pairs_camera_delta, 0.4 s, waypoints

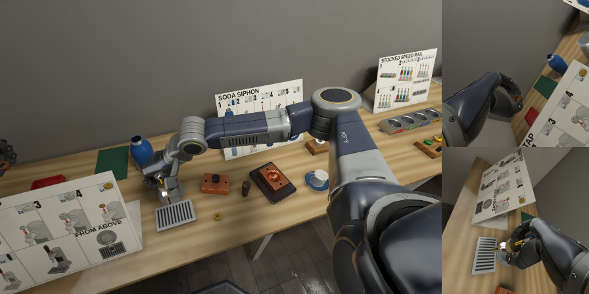R -173 112 588, 1 66 75, -99 -9 10, 41, tips 15 19 124, 24 75 125, 6 75 125, -10 40 66, -21 39 59. L -483 40 428, -21 42 88, -11 89 -45, 14, tips 15 -31 124, 23 -61 125, 7 -60 125, -10 -43 56, -22 -42 51. Base. Head -17 49. Camera 727, 0 -66 -75

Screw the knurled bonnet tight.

R: position x=-1 y=-1 z=+0 rotation rx=-0.5 ry=-22.8 rz=-25.3 grip=-1 thumb thumb_x=+0 thumb_y=+0 thumb_z=+0 index index_x=+0 index_y=+0 index_z=+0 middle middle_x=+0 middle_y=+0 middle_z=+0 ring ring_x=+0 ring_y=+0 ring_z=+0 little little_x=+0 little_y=+1 little_z=-1 | L: position x=+0 y=+0 z=+0 grip=-14 thumb thumb_x=+2 thumb_y=-11 thumb_z=-3 index index_x=-1 index_y=+6 index_z=-2 middle middle_x=+0 middle_y=+4 middle_z=-2 ring ring_x=+0 ring_y=+0 ring_z=+0 little little_x=+1 little_y=+1 little_z=+1 | base forward=+0 left=+0 turn_left=+0.0 | head pan=+0.1 tilt=-0.1
